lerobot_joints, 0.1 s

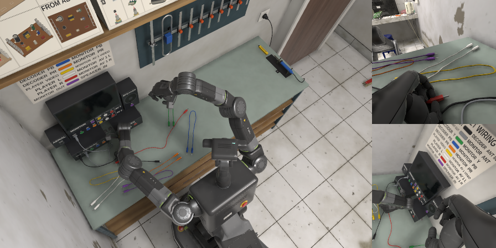R joints 149 -1 -71 45 -82 99 -154, 501 59 527, 0 0 -100, 87 50 0, 8, tips 18 31 106, 18 64 108, 7 43 74, -10 40 66, -22 39 60. L joints 108 17 -131 50 -68 108 32, 559 325 -4, 3 50 -87, 100 -5 1, 0, tips 19 -34 106, 20 -55 107, 6 -44 71, -10 -40 63, -21 -39 57. Torso joints 135. Base. Camera -49 393 1604, 33 -30 -89, -58 -81 6
{"right_j1.pos": 149.4, "right_j2.pos": -0.8, "right_j3.pos": -71.0, "right_j4.pos": 45.1, "right_j5.pos": -82.5, "right_j6.pos": 98.7, "right_j7.pos": -154.4, "right_grip.pos": 8, "right_thumb_x.pos": 17.5, "right_thumb_y.pos": 30.6, "right_thumb_z.pos": 106.2, "right_index_x.pos": 18.0, "right_index_y.pos": 63.8, "right_index_z.pos": 108.0, "right_middle_x.pos": 6.6, "right_middle_y.pos": 43.3, "right_middle_z.pos": 74.3, "right_ring_x.pos": -9.9, "right_ring_y.pos": 40.1, "right_ring_z.pos": 66.4, "right_little_x.pos": -21.6, "right_little_y.pos": 39.0, "right_little_z.pos": 59.9, "left_j1.pos": 107.8, "left_j2.pos": 17.1, "left_j3.pos": -131.1, "left_j4.pos": 50.0, "left_j5.pos": -68.5, "left_j6.pos": 108.1, "left_j7.pos": 32.0, "left_grip.pos": 1, "left_thumb_x.pos": 18.6, "left_thumb_y.pos": -34.1, "left_thumb_z.pos": 106.0, "left_index_x.pos": 19.6, "left_index_y.pos": -55.4, "left_index_z.pos": 107.3, "left_middle_x.pos": 6.5, "left_middle_y.pos": -43.7, "left_middle_z.pos": 71.1, "left_ring_x.pos": -9.6, "left_ring_y.pos": -40.1, "left_ring_z.pos": 63.2, "left_little_x.pos": -20.9, "left_little_y.pos": -39.3, "left_little_z.pos": 56.9, "t1.pos": 135.4, "forward.pos": 0.0, "left.pos": 0.0, "turn_left.pos": 0.0}

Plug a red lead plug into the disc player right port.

{"right_j1.pos": 149.5, "right_j2.pos": -0.7, "right_j3.pos": -71.0, "right_j4.pos": 45.2, "right_j5.pos": -82.5, "right_j6.pos": 98.8, "right_j7.pos": -154.4, "right_grip.pos": 9, "right_thumb_x.pos": 17.6, "right_thumb_y.pos": 30.9, "right_thumb_z.pos": 105.9, "right_index_x.pos": 18.1, "right_index_y.pos": 63.9, "right_index_z.pos": 108.1, "right_middle_x.pos": 6.6, "right_middle_y.pos": 43.3, "right_middle_z.pos": 74.5, "right_ring_x.pos": -9.9, "right_ring_y.pos": 40.2, "right_ring_z.pos": 66.5, "right_little_x.pos": -21.3, "right_little_y.pos": 39.1, "right_little_z.pos": 59.5, "left_j1.pos": 108.9, "left_j2.pos": 17.3, "left_j3.pos": -130.8, "left_j4.pos": 51.0, "left_j5.pos": -68.1, "left_j6.pos": 109.0, "left_j7.pos": 32.6, "left_grip.pos": 0, "left_thumb_x.pos": 18.5, "left_thumb_y.pos": -43.3, "left_thumb_z.pos": 101.7, "left_index_x.pos": 20.6, "left_index_y.pos": -47.0, "left_index_z.pos": 102.8, "left_middle_x.pos": 6.5, "left_middle_y.pos": -43.7, "left_middle_z.pos": 68.8, "left_ring_x.pos": -9.6, "left_ring_y.pos": -40.2, "left_ring_z.pos": 60.8, "left_little_x.pos": -20.9, "left_little_y.pos": -39.3, "left_little_z.pos": 54.9, "t1.pos": 135.4, "forward.pos": 0.1, "left.pos": 0.0, "turn_left.pos": 0.0}
